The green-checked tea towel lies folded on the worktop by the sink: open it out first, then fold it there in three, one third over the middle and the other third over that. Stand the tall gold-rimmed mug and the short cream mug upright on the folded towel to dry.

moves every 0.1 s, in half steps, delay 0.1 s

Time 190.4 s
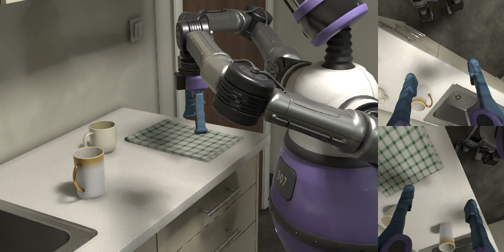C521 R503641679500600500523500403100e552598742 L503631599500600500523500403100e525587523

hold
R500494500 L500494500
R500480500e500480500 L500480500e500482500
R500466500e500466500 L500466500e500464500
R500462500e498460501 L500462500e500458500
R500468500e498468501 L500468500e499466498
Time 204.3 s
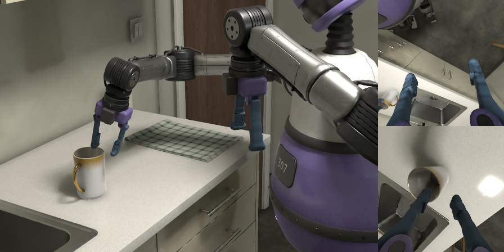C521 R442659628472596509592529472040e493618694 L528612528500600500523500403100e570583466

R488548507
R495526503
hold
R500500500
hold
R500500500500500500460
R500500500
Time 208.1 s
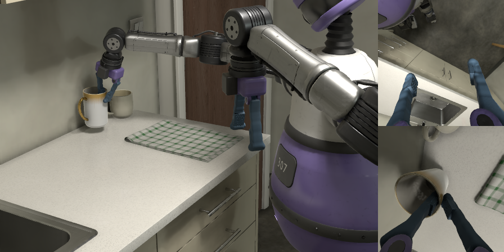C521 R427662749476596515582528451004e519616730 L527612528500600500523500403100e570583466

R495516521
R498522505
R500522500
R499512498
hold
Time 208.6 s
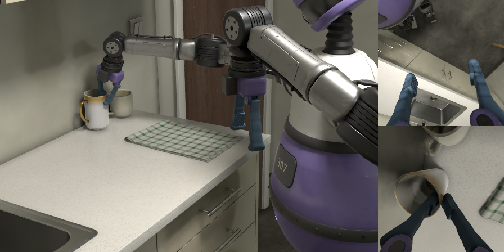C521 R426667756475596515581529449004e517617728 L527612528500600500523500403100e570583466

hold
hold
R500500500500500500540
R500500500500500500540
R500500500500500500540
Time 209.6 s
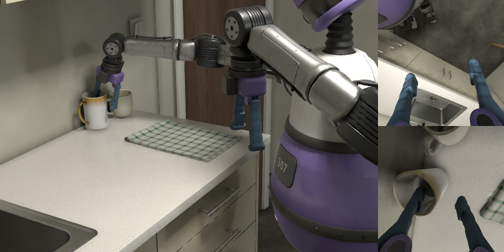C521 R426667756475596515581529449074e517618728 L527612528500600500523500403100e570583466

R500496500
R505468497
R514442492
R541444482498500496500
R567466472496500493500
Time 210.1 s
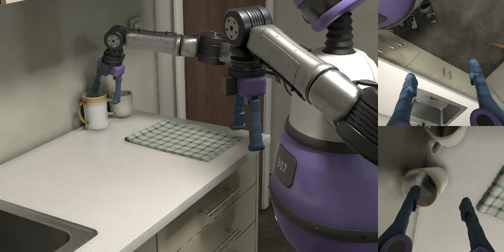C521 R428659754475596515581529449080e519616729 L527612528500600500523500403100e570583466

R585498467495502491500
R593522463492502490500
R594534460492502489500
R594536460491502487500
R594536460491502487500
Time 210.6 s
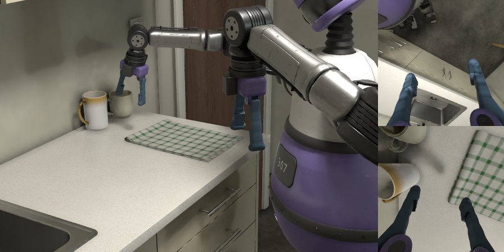C521 R452661745483598511582520447080e539613741 L527612528500600500523500403100e570583466

R594536460492502489500
R595536462492502489500e564480517
R595534462492502489500e561486512
R594534460492502489500
R593538461492502489500
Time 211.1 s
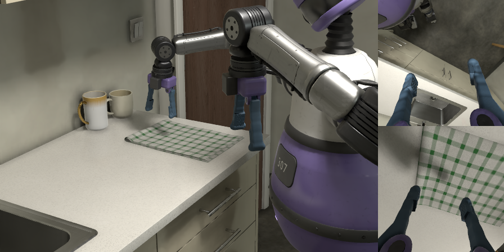C521 R477671734493600505583508445080e558608746 L527612528500600500523500403100e570583466

R584544466493502488500
R569550471494502489500
R542552481
R517548493
R504530500
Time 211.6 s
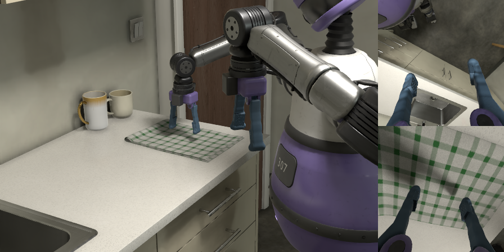C521 R495683726500600500582500443080e568604746 L527612528500600500523500403100e570583466

R500510500
hold
hold
R500500500
R500504500
R500510500
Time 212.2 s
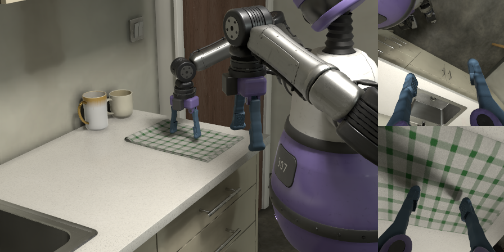C521 R495686726500600500582500443080e568604746 L527612528500600500523500403100e570583466

R500512500
R500512500
R500512500
R500510500
R500510500
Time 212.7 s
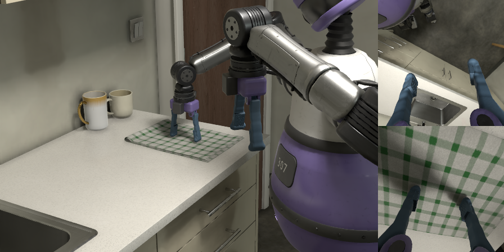C521 R495689726501600500582500443080e567604746 L527612528500600500523500403100e570583466

R500512500
R500500500
hold
hold
hold
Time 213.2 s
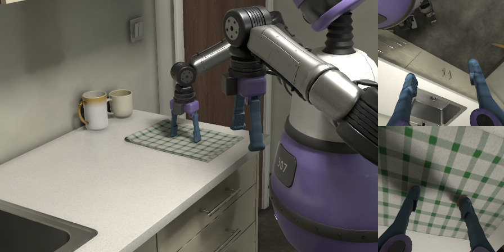C521 R495689726500600500582500443080e566604746 L527612528500600500523500403100e570583466

hold
hold
R500502496498490501500
R500502491498478501500
R502502487500468500500
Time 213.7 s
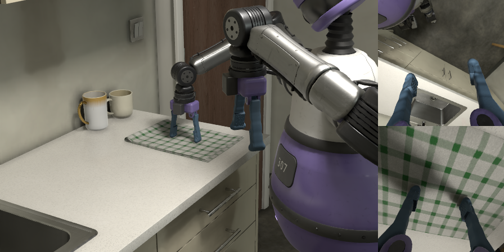C521 R495689726500600500585500447080e566604746 L527612528500600500523500403100e570583466

R503502485500464500500
R503502485500464500500
R503502485500464500500
R506504485500464500500
R506504485500462500500
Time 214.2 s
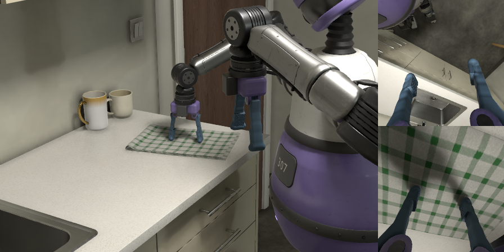C521 R495689722500600500597500477080e566604746 L527612528500600500523500403100e570583466

R508504486500462500500
R509504488500464500500
R510504490500464500500
R510504490500464500500
R512504489500462500500
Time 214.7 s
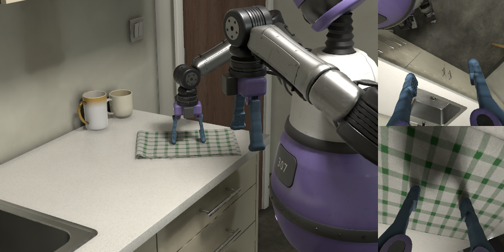C521 R497689718500600500599500511080e566603746 L527612528500600500523500403100e570583466

R513504491500462500500
R514504492500464500500e510504501
R516504491500464500500
R517504493500462500500
R519504494500462500500
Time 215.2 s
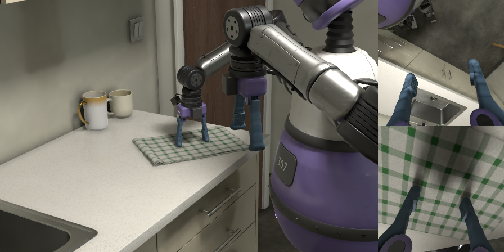C521 R501689716500600500590500544080e568603746 L527612528500600500523500403100e570583465

R521504493500464500500
R526504493500464500500
R527504492500464500500
R528504494499464498500
R526504493499464498500
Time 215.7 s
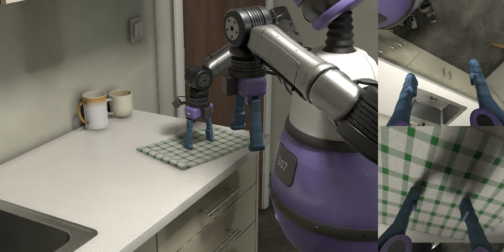C521 R507689714500600500570500571080e572601746 L527612528500600500523500403100e570583465

R524504494500466500500
R521504493500472500500
R518504495499480498500
R511504499499490498500
hold
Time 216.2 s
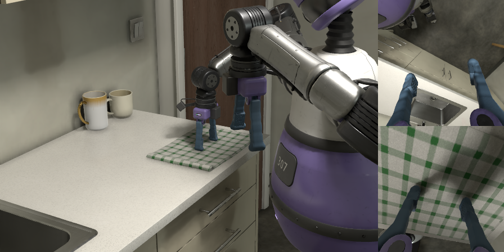C521 R512689712500600500550500586080e575598746 L527612528500600500523500403100e570583465

hold
R500476509500500500490
R500450521500502500490e536494494
R498456530498516501460
R500480537500532500464
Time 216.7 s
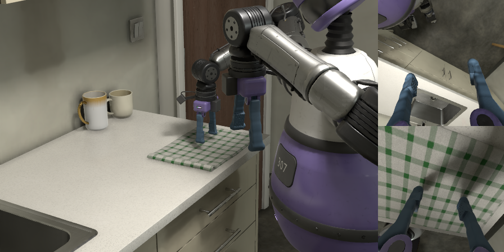C521 R512683715500600500552500586070e579597745 L527612528500600500523500403100e570583466

R496494550500542500500
R495500562499546498500
R496500568500548500500
R496500568500548500500
R497500565500548500500e509504500
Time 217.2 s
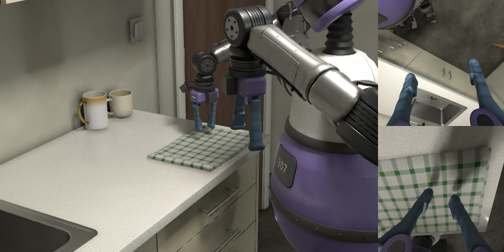C521 R511681730500600499582501557034e584595744 L527612528500600500523500403100e570583466

R497502561502546499500e505508502
R498508554502540499500
R498516542500532500500
R497522529500518500500
R498526517
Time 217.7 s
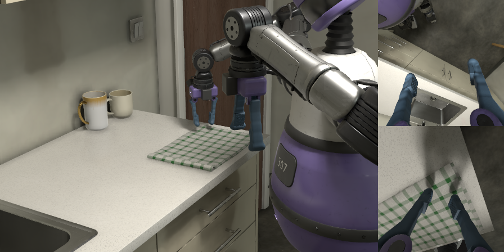C521 R511684745500600499597500524034e584596744 L527612528500600500523500403100e570583466

R499530507
R501528502
R501516502
hold
hold
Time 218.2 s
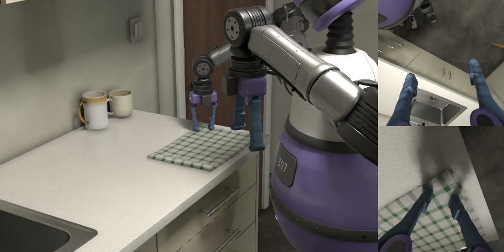C521 R510689746500600499597500523034e582597745 L528612527500600500523500403100e570583466

R500506500
R500506500500500500490
R500508500500500500490
R500510500500500500490
R500510500500500500490
R500510500498500501490
R500510500498500501490
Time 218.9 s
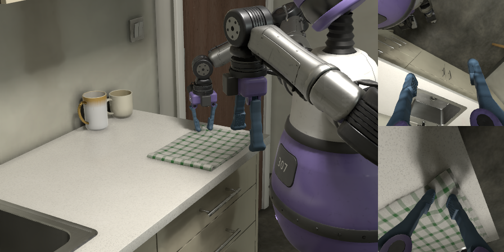C521 R511689746501600500597499523024e581597745 L528612527500600500523500403100e570583466

R498508501498500501493
R497508499500498500493
R497506499501498502495
hold
R500506500498500501500
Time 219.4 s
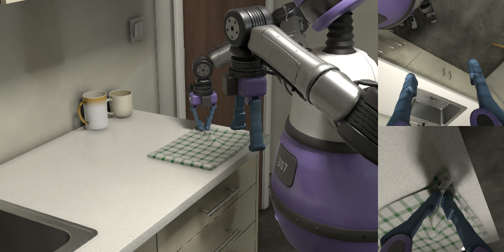C521 R511690746500600500597500523002e581597745 L527612528500600500523500403100e570583466

hold
hold
hold
R496482493
R491458487
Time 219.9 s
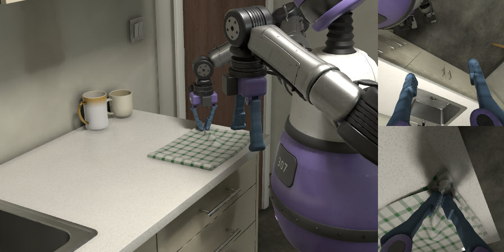C521 R511689746500600500597500523001e581597745 L527612528500600500523500403100e570583466

R489444483
R491444484
R495466491
R498490496
R500500500
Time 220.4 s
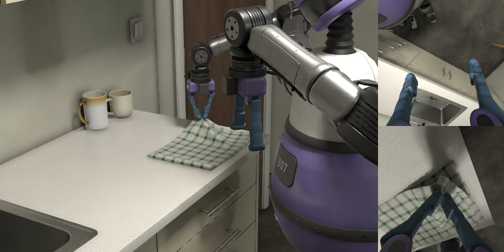C521 R508678743500600500597500523001e584595744 L527612528500600500523500403100e570583466

hold
hold
hold
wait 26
R488474482
R475446463e495508503
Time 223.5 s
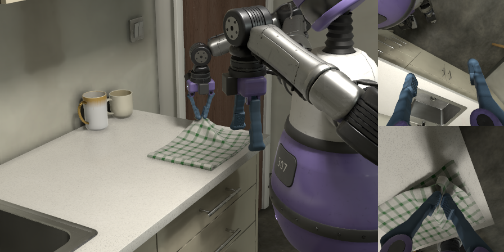C521 R508678743500600500597500523001e584595744 L527612528500600500523500403100e570583466

R468430449
R463426441
R460426435
R456430433
R454436429
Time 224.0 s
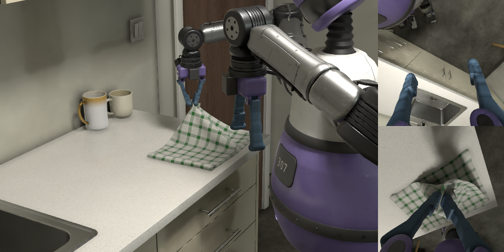C521 R500660729500600500597500523001e578597745 L527612528500600500523500403100e570583466

R452442426
R451448422
R449456419
R448464417
R444472414
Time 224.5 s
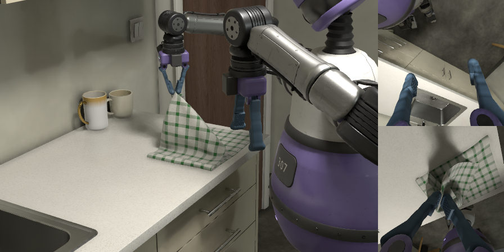C521 R486644708500600500597500523001e556606745 L527612528500600500523500403100e570583466

R443480413
R444488410e392530452
R444498410
R444506410e412508443
R445516412e424494444
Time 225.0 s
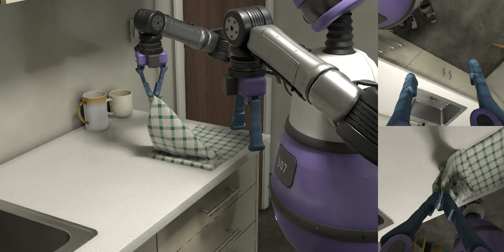C521 R471639684500600500597500523001e526616734 L527612528500600500523500403100e570583466

R444522414e434484445
R447532415e439488442
R448540417
R450550420
R452560424
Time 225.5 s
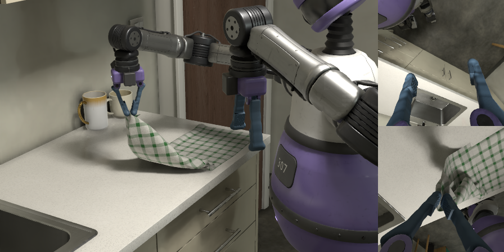C521 R456646661500600500597500523001e507614718 L527612528500600500523500403100e570583466

R454566429
R457572434
R461582441
R467588448
R471588455
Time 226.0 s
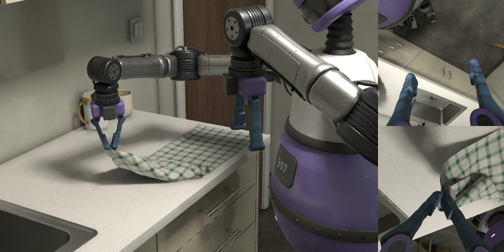C521 R444664642500600500597500523001e496622701 L527612528500600500523500403100e570583466

R473584460
R479572470
R486554478e495516475
R492528489
R498508496
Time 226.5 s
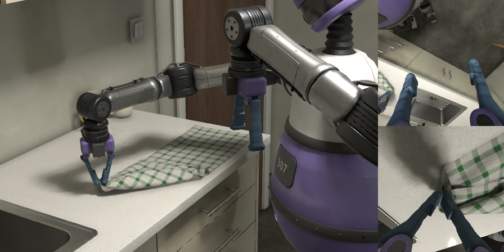C521 R437685632500600500597500523001e493629689 L527612528500600500523500403100e570583466

hold
hold
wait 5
R500500500500500500532
hold
hold
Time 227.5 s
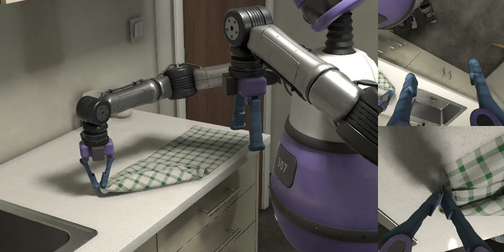C521 R437686631500600500597500523001e493630689 L527612528500600500523500403100e570583466

hold
hold
hold
R501488502
R504458503
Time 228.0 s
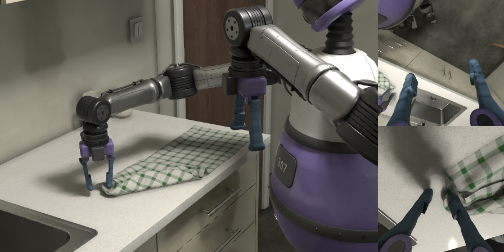C521 R437686631500600500597500523033e493630689 L527612528500600500523500403100e570583466

R515440515
R540450540
R561472562
R573492572501498497500
R577504574
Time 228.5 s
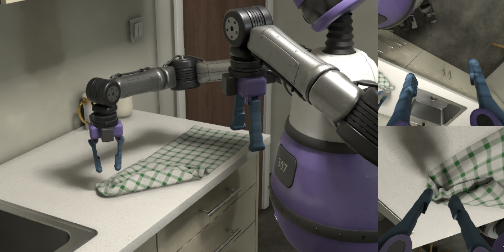C521 R445675639499600499597501523033e497626700 L527612528500600500523500403100e570583466

R576506572e560492588
R576506572e563488582
R577508574e567482577
R577508574e575482575
R577506574
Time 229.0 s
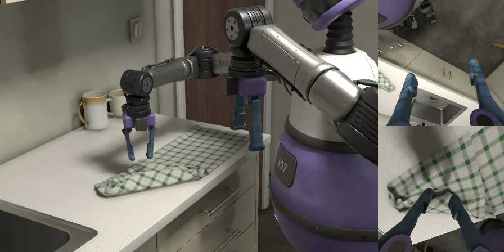C521 R466676659500600500597500524033e513624723 L527612528500600500523500403100e570583466

R577506574500498500500
R575506575
R575506575
R576506572
R576506572501498497500
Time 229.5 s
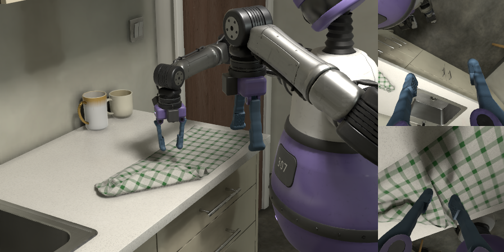C521 R487677679499600500597501524033e538615741 L527612528500600500523500403100e570583466

R574506573
R574506573e608448514
R576506572e612448505
R576506572e613448495
R574506573
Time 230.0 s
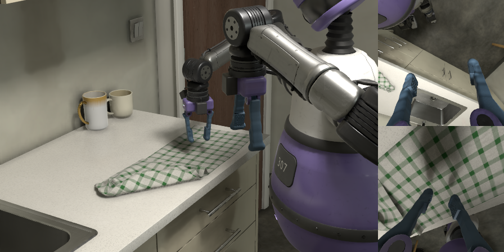C521 R508679699500600500597500525033e569601746 L527612528500600500523500403100e570583466

R574504573
R574504573500498500500
R573508572e589464463
R572514570e576474463
R559522559e553482471
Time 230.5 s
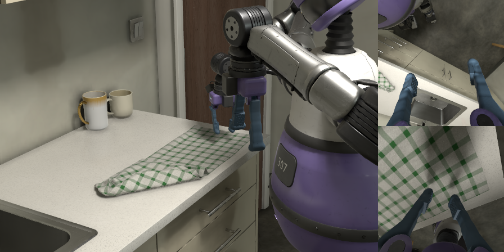C521 R528681719499600500597501526033e597588739 L527612528500600500523500403100e570583466

R535528535e521494488
R515532515e499504503
R505532504e487508509
R501526502e484508509
R500512500e491504505
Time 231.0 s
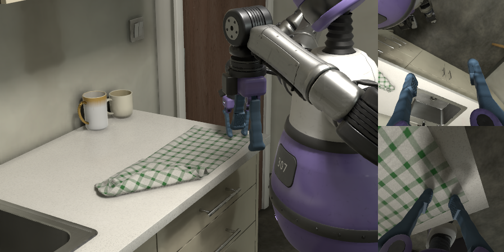C521 R538688728500600500596500526033e603586736 L527612528500600500523500403100e570583466

hold
hold
hold
R498506501500500500490
R498508501500500500490
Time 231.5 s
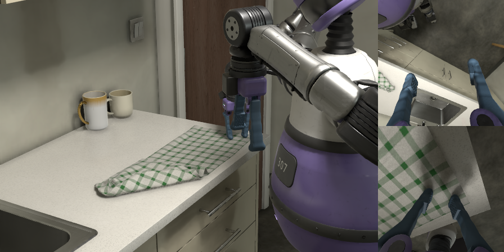C521 R538689728500600500597500526033e602587736 L527612528500600500523500403100e570583466

R498508501500500500490
R498508501500500500490
R498508501498500501490
R498506501498500501490
R498506501501500502490
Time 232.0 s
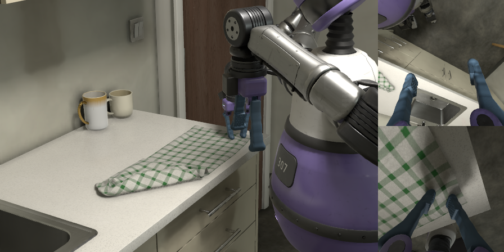C521 R538690728501600500597499526023e601587737 L528612528500600500523500403100e570583466

hold
R500506500498500501490
R500506500498500501493
R500506500500500500494
hold
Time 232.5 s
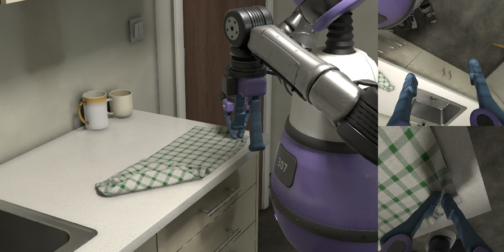C521 R538690728500600500596500526002e601587737 L527612528500600500523500403100e570583466

R500502500500500500495
hold
hold
hold
R493480504
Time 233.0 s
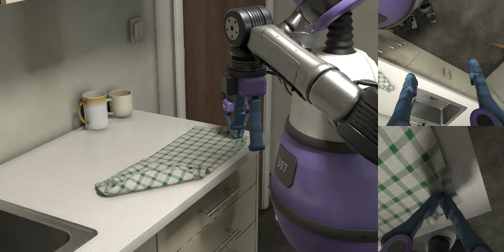C521 R538690728500600500596500526000e601587737 L527612528500600500523500403100e570583466

R485456506
R483444507e517492489
R486446508e518496490
R491466505
R496488502
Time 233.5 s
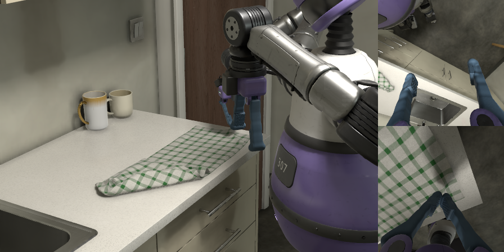C521 R534678729500600501596500526000e604585734 L527612528500600500523500403100e570583466

hold
hold
R500502500500500500540
R500502500500500500540
R500500500500500500540
R500500500500500500540
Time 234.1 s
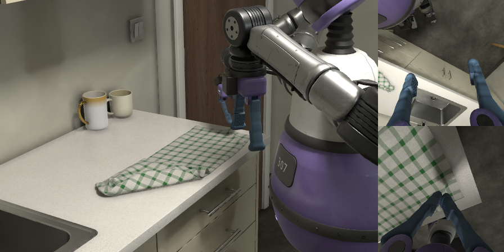C521 R534678730500600500596500526005e604585734 L527612528500600500523500403100e570583466

R500500500500500500526
hold
R502504499
R511524494
R518542488
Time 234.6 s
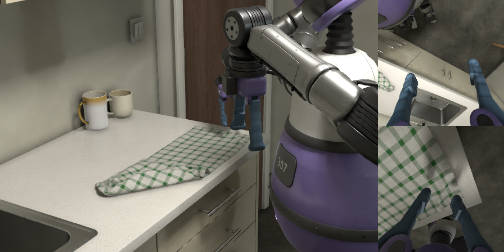C521 R534679729500600500597500526042e604585734 L527612528500600500523500403100e570583466

R515542490
R507532496
R502528499
R500526500
R500516500
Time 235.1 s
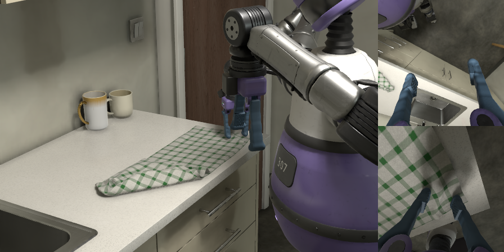C521 R537689727500600500596500526042e601586736 L527612528500600500523500403100e570583466

hold
hold
R501506502
R501506502498500501500
R501506502498500501490
R501508502500500500490
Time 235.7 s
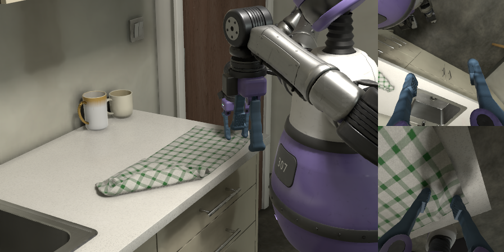C521 R537689727500600500596500526041e600586737 L527612528500600500523500403100e570583466

R498510501500500500490e502510504
R498510501498500501490e501510502
R498510501498500501490
R498508501500500500490
R498508501499500503490
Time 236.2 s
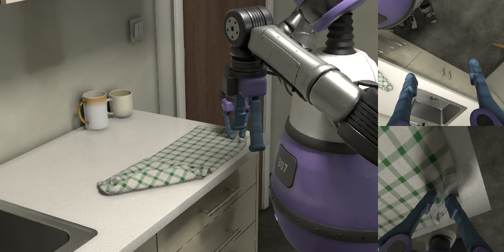C521 R537690728501600500597499526020e601587737 L528612528500600500523500403100e570583466

R498506501499500503494
R500506500500500500495
hold
hold
hold
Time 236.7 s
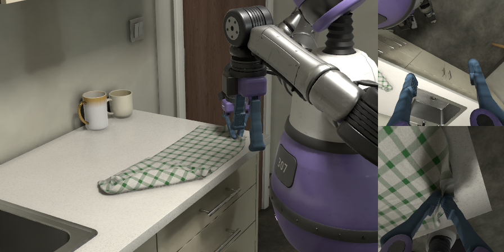C521 R537690728501600500597499526002e600587737 L527612528500600500523500403100e570583466

hold
R493482504
R486458508
R484444509
R486444508e518494490
R489466506
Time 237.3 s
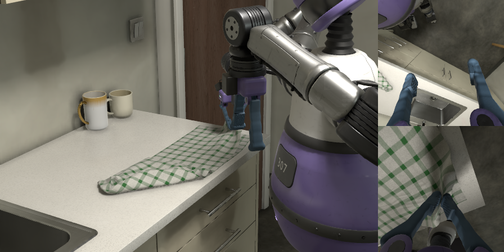C521 R534681729500600500597499526002e602585735 L527612528500600500523500403100e570583466

R496490502
hold
R500500500
hold
hold
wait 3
